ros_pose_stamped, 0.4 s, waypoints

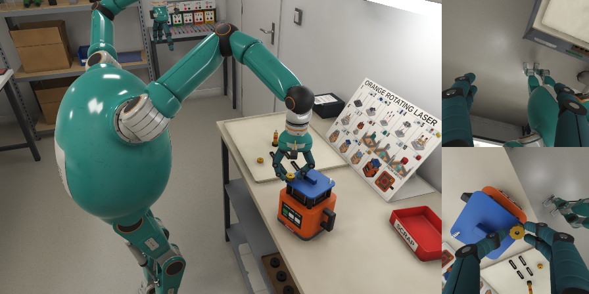R 348 -475 183, 0 0 -100, -75 66 0, 27, tips 0 -23 145, 12 22 147, -12 22 146. L 300 300 391, 0 0 -100, 0 -100 0, 126, tips 0 75 145, 12 -74 147, -12 -74 147. Base. Camera -184 -1015 772, 41 73 -55, 86 -51 -3
right_pose: {position: {x: 0.3482, y: -0.4748, z: 0.1834}, orientation: {x: 0.412, y: -0.911, z: 0.002, w: 0.001}}
right_gripper: {position: 0.0274}
right_thumb: {thumb_x: 0.0000, thumb_y: -0.0227, thumb_z: 0.1453}
right_index: {index_x: 0.0115, index_y: 0.0219, index_z: 0.1466}
right_middle: {middle_x: -0.0115, middle_y: 0.0217, middle_z: 0.1462}
left_pose: {position: {x: 0.3001, y: 0.3003, z: 0.3907}, orientation: {x: 1.000, y: 0.000, z: 0.000, w: 0.000}}
left_gripper: {position: 0.1261}
left_thumb: {thumb_x: 0.0000, thumb_y: 0.0751, thumb_z: 0.1454}
left_index: {index_x: 0.0115, index_y: -0.0741, index_z: 0.1465}
left_middle: {middle_x: -0.0115, middle_y: -0.0741, middle_z: 0.1465}
base: {forward: 0.0000, left: 0.0000, turn_left: 0.000}

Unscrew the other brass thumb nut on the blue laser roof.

right_pose: {position: {x: 0.3462, y: -0.4752, z: 0.1832}, orientation: {x: -0.028, y: -1.000, z: 0.002, w: 0.001}}
right_gripper: {position: 0.0271}
right_thumb: {thumb_x: 0.0000, thumb_y: -0.0224, thumb_z: 0.1453}
right_index: {index_x: 0.0115, index_y: 0.0217, index_z: 0.1466}
right_middle: {middle_x: -0.0115, middle_y: 0.0216, middle_z: 0.1460}
left_pose: {position: {x: 0.2999, y: 0.3003, z: 0.3907}, orientation: {x: 1.000, y: 0.000, z: -0.001, w: 0.001}}
